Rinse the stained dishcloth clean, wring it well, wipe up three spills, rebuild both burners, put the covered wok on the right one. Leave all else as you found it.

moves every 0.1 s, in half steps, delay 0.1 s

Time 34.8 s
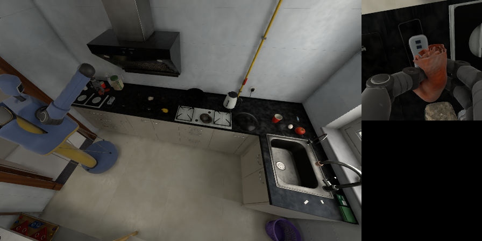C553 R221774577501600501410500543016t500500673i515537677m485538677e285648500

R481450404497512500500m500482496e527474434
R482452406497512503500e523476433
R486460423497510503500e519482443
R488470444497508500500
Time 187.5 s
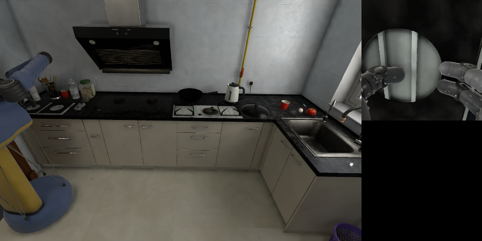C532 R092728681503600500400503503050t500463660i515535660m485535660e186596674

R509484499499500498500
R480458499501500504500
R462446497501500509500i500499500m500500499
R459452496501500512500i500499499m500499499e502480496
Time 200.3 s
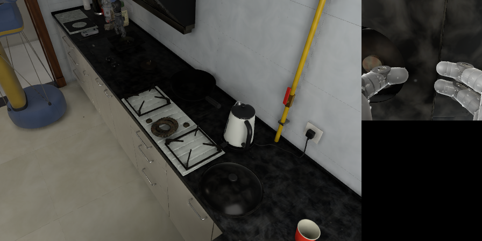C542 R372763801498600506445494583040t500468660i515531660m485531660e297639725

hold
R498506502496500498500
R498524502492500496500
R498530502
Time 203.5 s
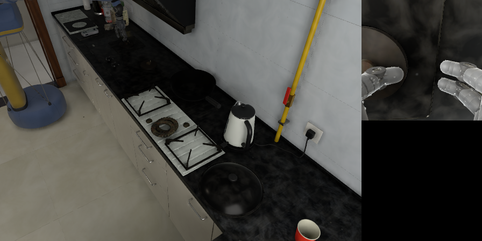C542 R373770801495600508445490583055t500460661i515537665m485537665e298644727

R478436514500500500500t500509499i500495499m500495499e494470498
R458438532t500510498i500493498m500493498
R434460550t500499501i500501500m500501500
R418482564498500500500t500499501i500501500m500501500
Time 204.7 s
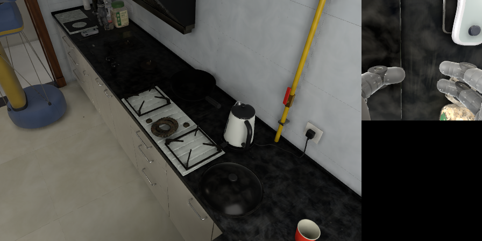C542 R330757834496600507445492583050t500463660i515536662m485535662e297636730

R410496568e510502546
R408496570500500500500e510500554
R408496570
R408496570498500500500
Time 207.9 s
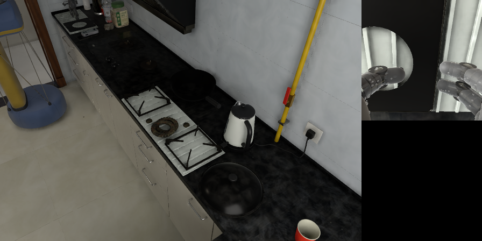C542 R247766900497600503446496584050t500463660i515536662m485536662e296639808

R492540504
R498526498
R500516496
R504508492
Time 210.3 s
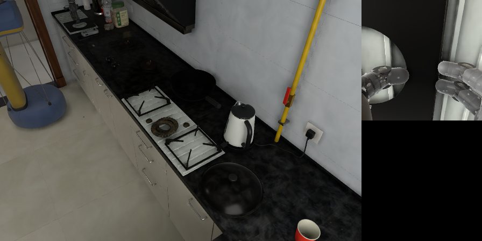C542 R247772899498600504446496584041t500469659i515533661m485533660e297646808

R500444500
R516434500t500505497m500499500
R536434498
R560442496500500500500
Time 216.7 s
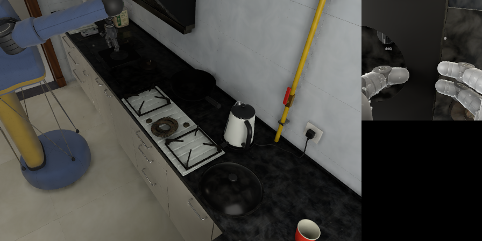C542 R373752723497600506444494583041t500469660i515533660m485532660e407632621

R496496500
hold
hold
R520500498
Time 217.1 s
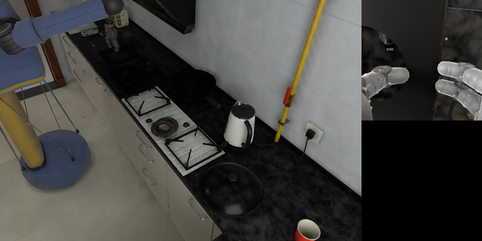C542 R373752723498600505444495583041t500469660i515533660m485532660e407631621

R546506496
R572510496
R588514494
R598516494e508514478
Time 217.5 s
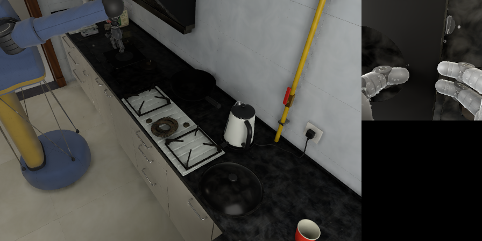C542 R384754722497600505444495583041t500469660i515533660m485532660e408633618

R602518494e506510482
R602516494500502498500e506512484
R600516494e506518490
R600514494e504516496
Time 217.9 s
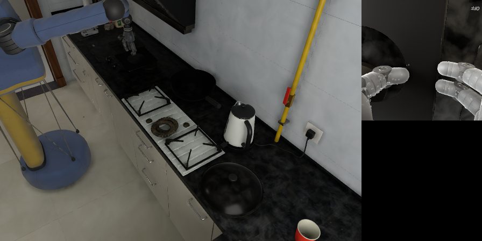C542 R407759720497600505445494583041t500469660i515533660m485532660e409636614

R590512496e502514504
R572510496e502514504
R550506498e500510508
R524500500e500506504
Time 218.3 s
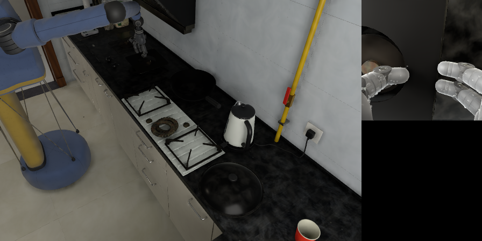C542 R425763719497600505445494583041t500469660i515533660m485532660e410639613

Re500504504
hold
hold
R498514504494500496500
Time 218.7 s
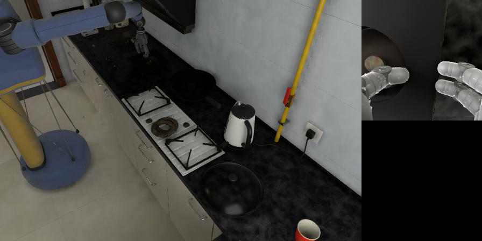C542 R427763719498600506445494583041t500469660i515533660m485532660e410639613

R498530508492500494500e494512540
R498532508496500496500e498520526
R500518504500500500500e502518502
R498508500504500504500e504514490
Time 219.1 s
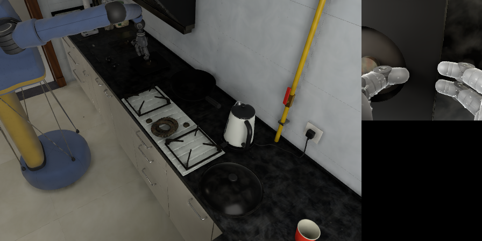C542 R427769720499600503445497583041t500469660i515533660m485532660e410641618

R498502500506500504500
R498502498506500504500
R498502500504500504500
R498500500502500502500
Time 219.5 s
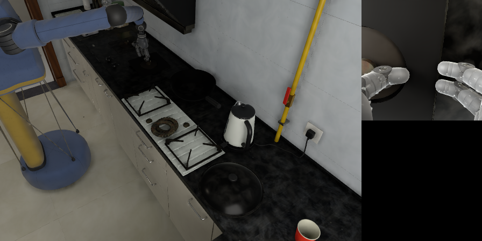C542 R427770720496600507445491583040t500470659i515533660m485533660e411644614

R496498502
hold
hold
R498498500500500500500t500503498i500499500m500499500
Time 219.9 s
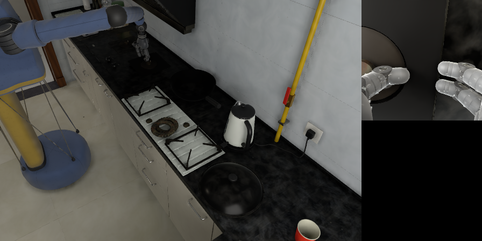C542 R427771720495600508445490583040t500470659i515533660m485533660e411645613

Rt500501499
Rt500499500i500501500m500501500
Rt500497500i500502501m500502501
Rt500496500i500504504m500504504
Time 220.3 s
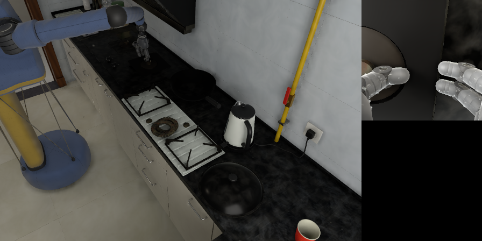C542 R427771720494600508445490583041t500470659i515533660m485533660e411645613

Rt500495501i500505506m500505506
Rt500492505i500503503m500502503
Rt500491506
Rt500491505
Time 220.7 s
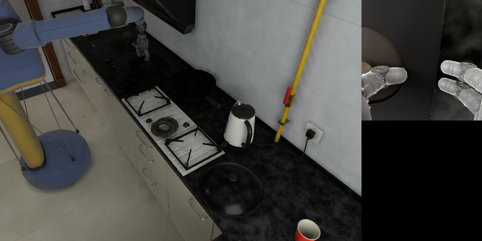C542 R427770720495600508445490583050t500466660i515538665m485538665e411645613

Rt500492503
R498504498t500492502
R500502496t500493501
hold
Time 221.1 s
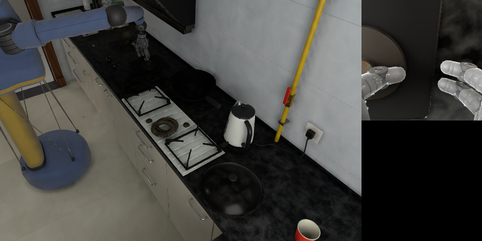C542 R427770721495600508445491583052t500463661i515538665m485537665e411644614

R500502496t500493502
R498502496
Rt500495502
Rt500496502
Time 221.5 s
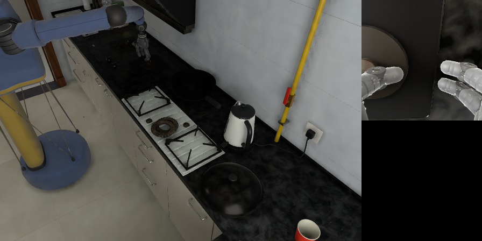C542 R427770720495600508445491583055t500460661i515538665m485537665e411644613

Rt500497502
hold
R498498500t500495504i500504506m500504506
R498478500t500488513i500511513m500512513
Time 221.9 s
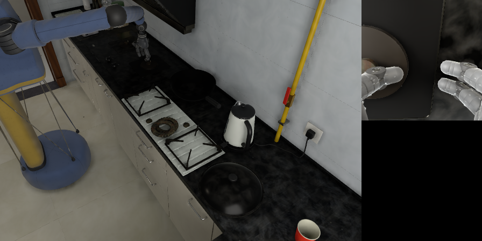C542 R427770720495600508445491583055t500460661i515538665m485538665e411644613

R498454496t500481513i500513510m500514510
R502440478t500473510i500518506m500518506
R508438456500496500500t500475504i500527502m500527502
R514456426500492500500t500474502i500526502m500526502e502470434
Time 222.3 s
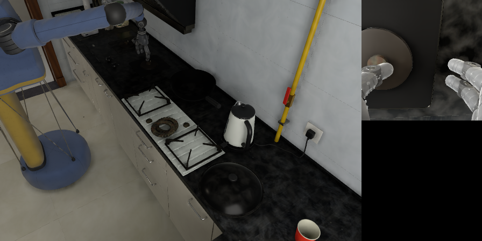C542 R428761716495600508445491583098t500436676i515556677m485556677e411640610

R520476406500492500500t500486501i500517501m500517501e504480418
R522488394498492500500t500492500i500512500m500512500e502486412
R524490394498490500500t500496500
R522490394498490500500t500496499
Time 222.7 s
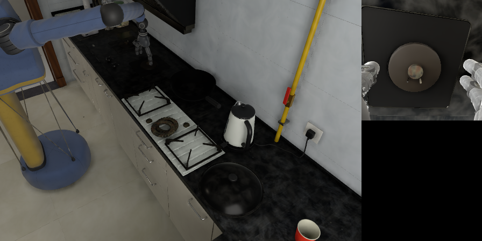C542 R433756696495600508440491579143t500416677i515581678m485582678e411634592

R524490392498490498500t500498500
R522488394498490498500t500501500e490490416
R522488394498490498500t500501500e488492418
R524490394498492500500e486494420
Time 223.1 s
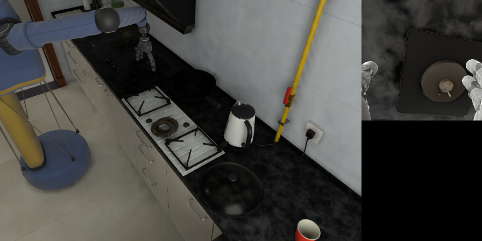C542 R438754674496600507434492574147t500414677i515584678m485584678e410632572

R524492392498492500500
R524492390496490498500
R522492394496490498500
R522494394498490498500e478502428
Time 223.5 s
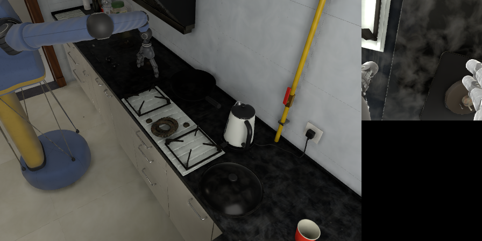C542 R444753650496600506429493570147t500415677i515584678m485584678e406631553

R522496394498492500500e476502428
R524494392498492498500e474504430
R524496392498490498500e474510432
R524496392498490498500e472510434
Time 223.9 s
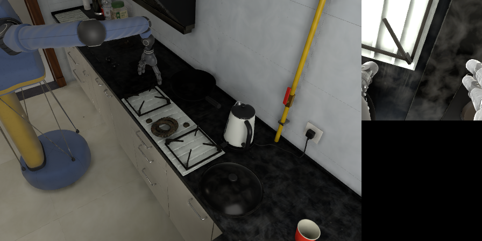C542 R449753627497600505424494565147t500415677i515584678m485584678e400631536

R522496394498490498500e472512438
R522498396496492498500e472510442
R522498394496492498500
R522496394498490498500
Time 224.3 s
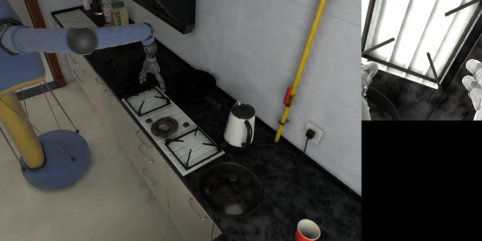C542 R455753605497600504420496559147t500415677i515584678m485584678e393633521

R524496394498490498500
R524496392496490498500e472512454
R524496394496492498500e474510460
R522496396498492498500e474514460
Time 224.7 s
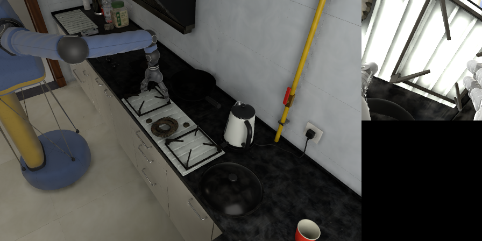C542 R461753581498600503415497553147t500415677i515584678m485584678e386636509

R522496392498492498500e474514462
R522496392498490498500
R524496392496490498500
R524498394496490498500
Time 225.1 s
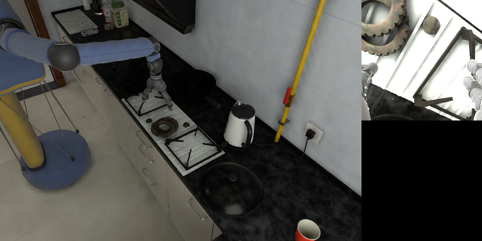C542 R466753558498600502412498547147t500415677i515584678m485584678e380639499

R522496396496490498500e484530474
R522496394498492498500
R522496396498492498500
R518496414498492498500
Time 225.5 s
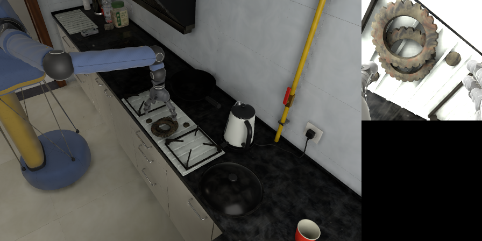C542 R472753535499600502409498541147t500415677i515584678m485584678e375644492

R512496440
R506496470496498498500
hold
hold
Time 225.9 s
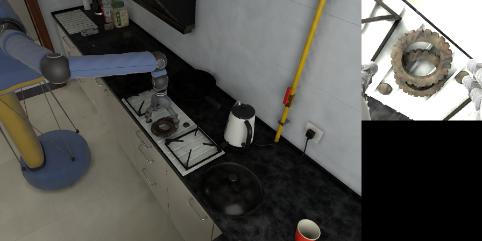C542 R474753524500600501407500538147t500415677i515584678m485584678e373647490

hold
hold
hold
R496494502
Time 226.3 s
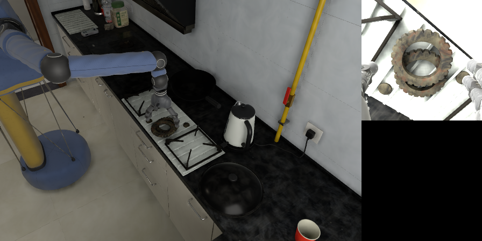C542 R474753524500600500407500538147t500415677i515584678m485584678e373646490

hold
hold
hold
R498516500
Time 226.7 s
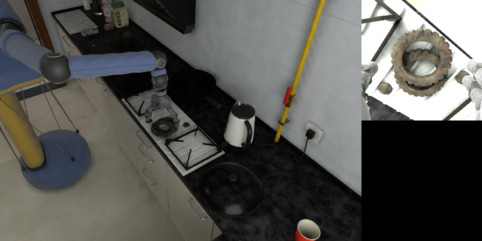C542 R474753524500600500407500538147t500415677i515584678m485584678e373646490

R500534500
R500546500
R500546502
R496540500
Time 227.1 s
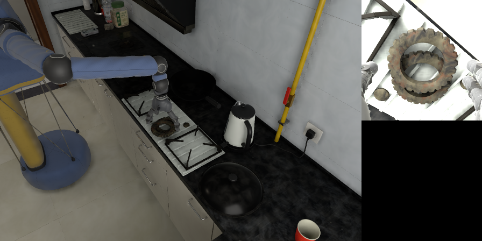C542 R475761524500600500407500538147t500415677i515584678m485584678e374648491

R496530500
R496514500
hold
hold
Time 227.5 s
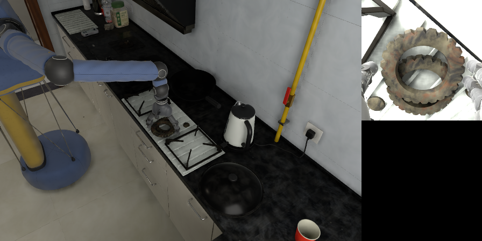C542 R475767524500600500407500538147t500415677i515584678m485584678e375650491

hold
hold
Rt500505500i500495500m500495500
hold
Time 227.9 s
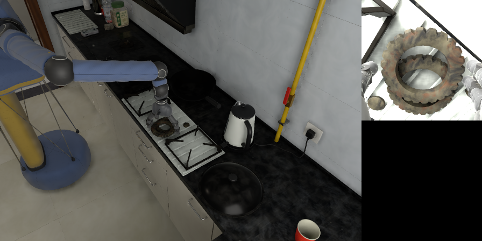C542 R475767524500600500407500538147t500415677i515584678m485584678e375650491

Ri500496500m500496500
Rt500502500i500496500m500496500
Rt500502500i500496500m500496500
Rt500502500i500496500m500496500
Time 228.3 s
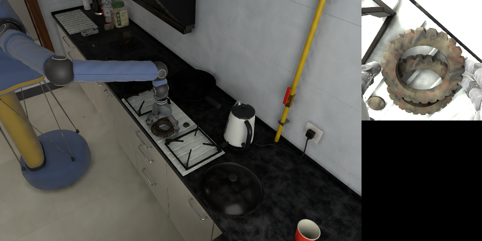C542 R475767524500600500407500538135t500420677i515577678m485577678e375650491

Rt500503500i500496500m500496500
Rt500503500i500496500m500496500
Rt500503500i500496500m500496500
Ri500496500m500501500
